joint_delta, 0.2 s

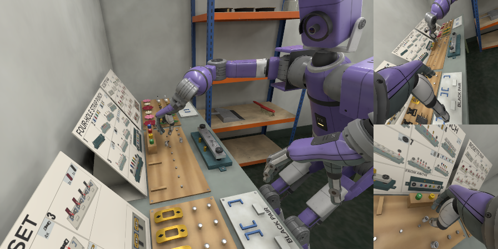R joints 119 35 -93 87 -129 87 -87, 639 -192 73, -1 0 -100, 79 -62 -1, 22, tips 15 29 124, 24 65 125, 6 65 125, -10 40 66. L joints 14 86 34 117 111 -73 -28, 411 315 186, 0 -1 -100, -59 81 -1, 96, tips 15 12 123, 21 -106 124, 4 -106 125, -13 -107 122. Torso joints 353. Base. Camera 696 554 478, -18 -88 -45, -98 21 -3

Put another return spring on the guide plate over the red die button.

R498497499496496501506501t500500500i500499500m500499500r500500499 B500500500
